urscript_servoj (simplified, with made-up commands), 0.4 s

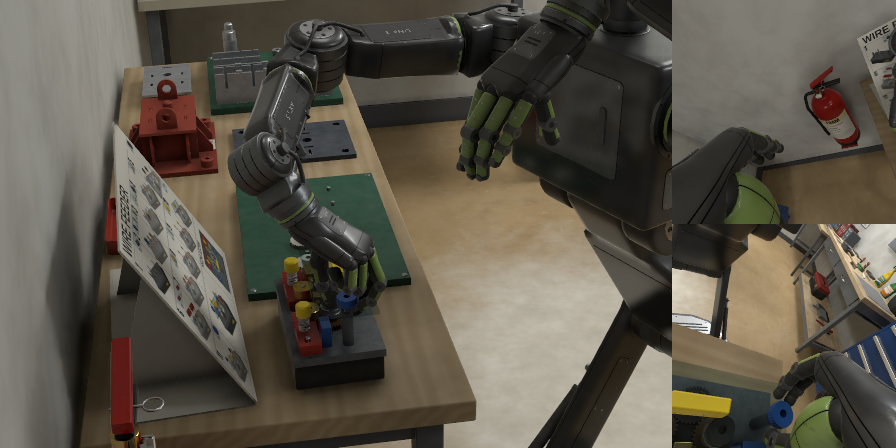R joints 96 17 -104 68 -44 81 88, 473 -29 993, 1 -1 -100, -71 70 -2, 31, tips 15 24 124, 24 69 125, 6 70 125, -10 40 66, -21 39 60. L joints 128 54 -80 113 95 -100 60, 403 211 1278, 0 0 -100, -100 0 0, 96, tips 15 12 123, 21 -106 124, 4 -106 125, -13 -107 122, -28 -104 102. Torso joints 447. Base. Camera 1109 1028 1766, -45 -76 -47, -85 53 -4
right: servoj([1.6733, 0.3049, -1.8065, 1.1831, -0.7652, 1.4112, 1.5337])
right: rq_move(173)
right: set_thumb([0.015, 0.024, 0.124])
right: set_index([0.024, 0.069, 0.125])
right: set_middle([0.006, 0.070, 0.125])
right: set_ring([-0.010, 0.040, 0.066])
right: set_little([-0.021, 0.039, 0.060])
left: servoj([2.2376, 0.9399, -1.3880, 1.9718, 1.6608, -1.7497, 1.0430])
left: rq_move(0)
left: set_thumb([0.015, 0.012, 0.123])
left: set_index([0.021, -0.106, 0.124])
left: set_middle([0.004, -0.106, 0.125])
left: set_ring([-0.013, -0.107, 0.122])
left: set_little([-0.028, -0.104, 0.102])
set_torso([0.447])
set_base([0.000, 0.000, 0.0000])

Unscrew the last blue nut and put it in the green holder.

right: servoj([1.8744, 0.5200, -2.0473, 1.6587, -0.9165, 0.6838, 2.4392])
right: set_ring([-0.010, 0.041, 0.065])
left: servoj([2.2359, 0.9415, -1.3888, 1.9721, 1.6594, -1.7484, 1.0414])
set_base([0.000, 0.000, -0.0001])
